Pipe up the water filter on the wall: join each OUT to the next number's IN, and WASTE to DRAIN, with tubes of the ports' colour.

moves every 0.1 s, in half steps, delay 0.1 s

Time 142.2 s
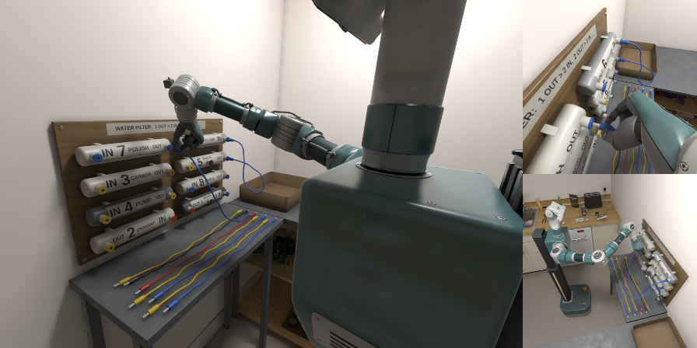C516 R433540455445583511554525581001t515535624i518557626m507545563r490543556l478541551e523521428

Rt506525489i501473486
hold
Ri504475488
Rt505517494i503483493
Rt505511497i502489496
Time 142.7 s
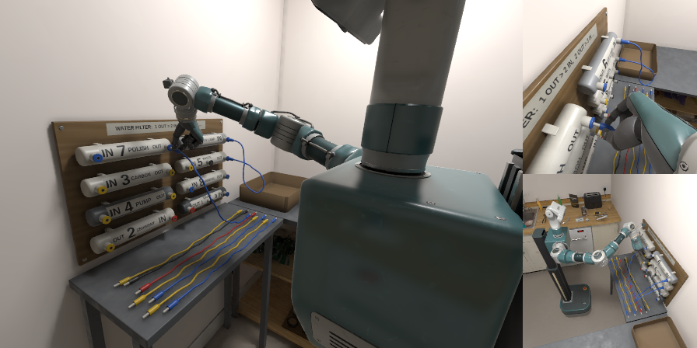C516 R432540455444582511553525581000t515535624i516557625m507545563r490543556l478541551e523521428

Ri501488496
Rt504512496
R504498496t499508497
Rt498507497i501492497m500500501
R503498494t497497502i499503502m500499512r500497510l501498509
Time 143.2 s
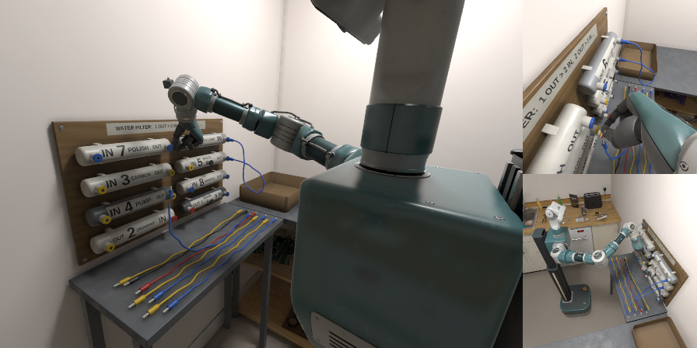C516 R432540455444582511553525581000t518540623i517551624m507545563r490543556l478541551e523521428

Rt498499502i500501502
Rt498501501i500499501
Rt499504500
Rt500503499i500496499
Rt502514495i503485494m500500498r500500498l500500498
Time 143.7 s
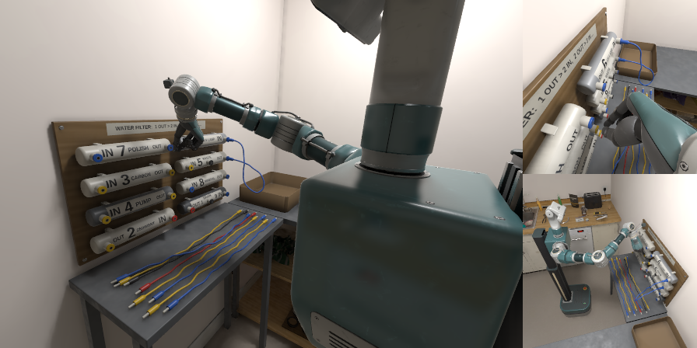C516 R432540455444582511553525581000t515539624i517552626m507544574r490540566l479539560e523521428

Rt502518493i504480492m500500497r500500497l501500497
Rt501509497i501490496m500500497
Rt500503499i499496499m500500497r500500497l501501497
Rt501503499i501500500m500500497r500500497l500500498
Rt501504499r500501498l500500499
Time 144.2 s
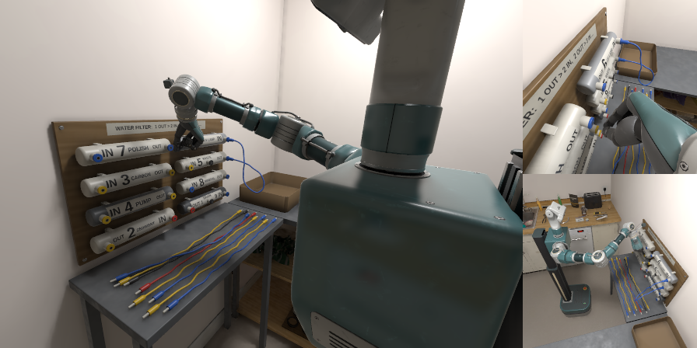C516 R432540455445582511553525581000t514539624i517549625m507544571r490540563l479540557e523521428

Rm500499500r500501501l500500501
Rm500499502r500500502
Rr500500502l500500502
Rm500500502
Rt500504499i499501500r500500501
Rr500500501
Ri500501500
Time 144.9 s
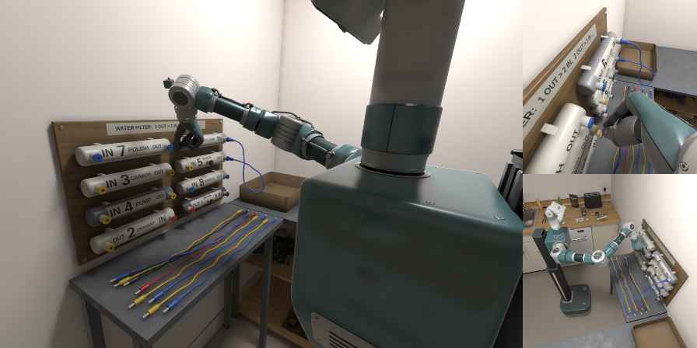C516 R432540455444582511553525581000t514539625i517550625m507543572r490541564l478540558e523521428

Rt500503499
Rm500500501
Rt501503499
hold
Rt501504499
Rm500500499
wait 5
Rt500503499
hold
hold
hold
R514488492500496500500i500502500
R526480489501492499500t500498499i499507501m500500501
R530482488501484496500t500491500i498516502m500500502r500500502l500500501
R527492488503476494500t500488499i498519501
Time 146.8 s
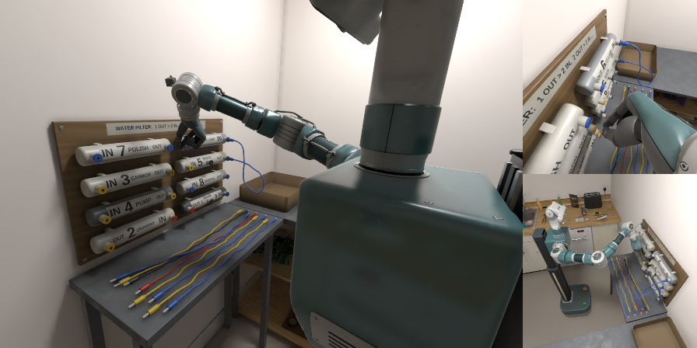C516 R435538454445583510551525582000t514538624i518550625m507543572r490541564l478540558e526520429

R526506486503470494500t500490500i498517501
R529518486504468493500t500495500i499506498l501500501
R531528484506464492500t500499501m500500501
R533534482506462492500t501501500l500499501
R533536482506462492500e558520519
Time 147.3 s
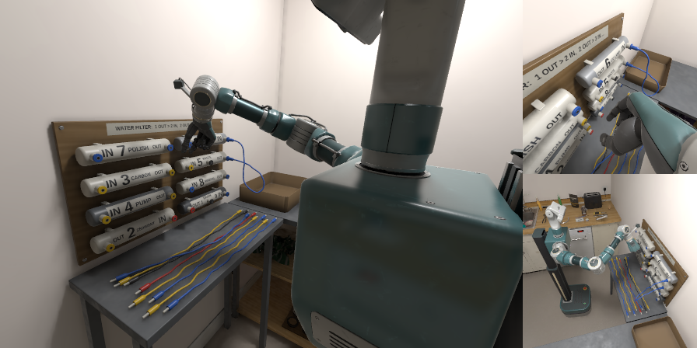C516 R443541451449586498528519594014t514526624i515567626m507543574r490541566l479540559e537524434

R531538484507464493500
R530538482509464495500
R529538484509462495500l501500500
R529536486509462495500
R529534486507462496500
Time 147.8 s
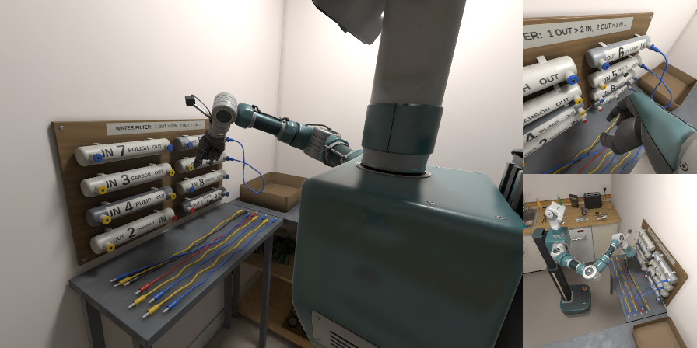C516 R451551446457590488495511599013t515527624i515567626m507543574r490541566l478539560e552529439

R527536485507462496500
R527534485509464495500t500501501
R527536485510464496500
R527536485510462496500e550512500
R530538485509462495500
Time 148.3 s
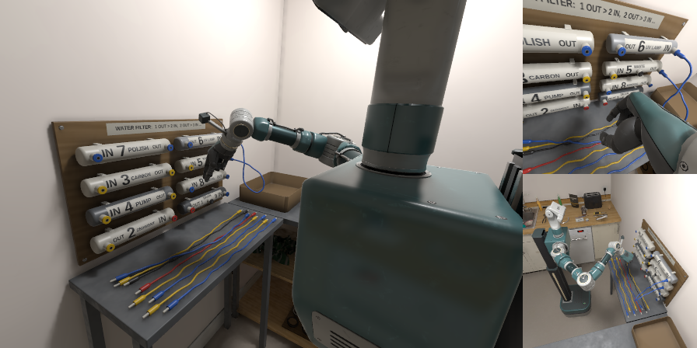C516 R459561443467593482462504592012t515528625i515567626m507543574r490541566l479539560e564535440

R533540485507464496500
R534544484509464495500
R536546485509464495500
R537548484507464493500
R539546482509466492500
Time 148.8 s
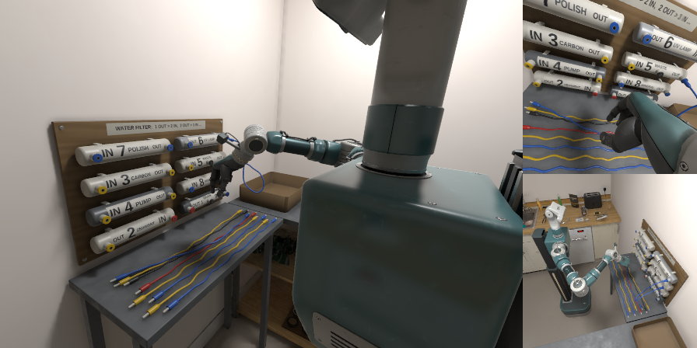C516 R469574439480596480431500572012t515528625i515567626m507543574r490541566l479539560e579539438

R533536482510470493500
R529522484507474496500
R526506484506480497500
R522496485504486499500
R513494490501492499500
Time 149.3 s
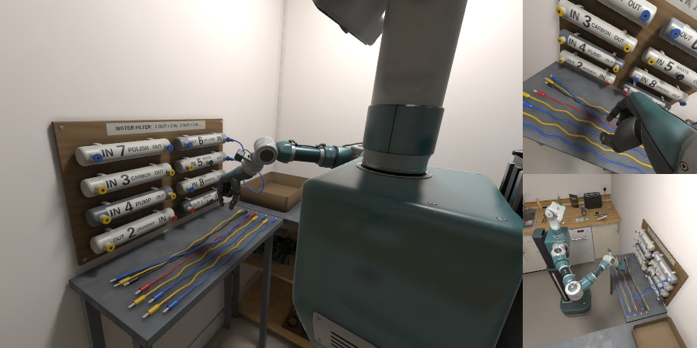C516 R477581436489598483416500554012t515528625i515567626m507543574r490541566l479539560e585540437

R504496496
R500498497500500500500
hold
R499498496
R489494494497502500500
R476494490494504503500
